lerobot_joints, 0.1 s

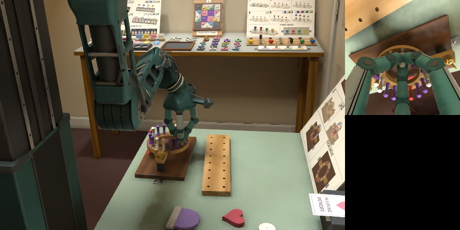R joints -89 3 98 -31 -75 -127, 142 359 85, 0 1 -100, -79 -61 0, 1, tips 0 -9 151, 7 4 152, -8 4 152. Torso joints 805. Base. Camera 336 -643 595, -19 90 -40, 98 19 -5
{"j1.pos": -88.7, "j2.pos": 2.7, "j3.pos": 98.1, "j4.pos": -31.1, "j5.pos": -75.0, "j6.pos": -127.2, "grip.pos": 0, "thumb_x.pos": 0.0, "thumb_y.pos": -8.9, "thumb_z.pos": 151.5, "index_x.pos": 7.0, "index_y.pos": 4.1, "index_z.pos": 151.8, "middle_x.pos": -7.8, "middle_y.pos": 4.5, "middle_z.pos": 151.5, "t1.pos": 805.1, "forward.pos": 0.0, "left.pos": 0.0, "turn_left.pos": 0.0}

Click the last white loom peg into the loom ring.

{"j1.pos": -88.7, "j2.pos": 2.6, "j3.pos": 96.5, "j4.pos": -31.2, "j5.pos": -74.0, "j6.pos": -126.6, "grip.pos": 12, "thumb_x.pos": 0.0, "thumb_y.pos": 11.0, "thumb_z.pos": 138.6, "index_x.pos": -18.4, "index_y.pos": -10.6, "index_z.pos": 131.6, "middle_x.pos": 16.3, "middle_y.pos": -9.5, "middle_z.pos": 132.7, "t1.pos": 804.5, "forward.pos": 0.0, "left.pos": 0.0, "turn_left.pos": 0.0}
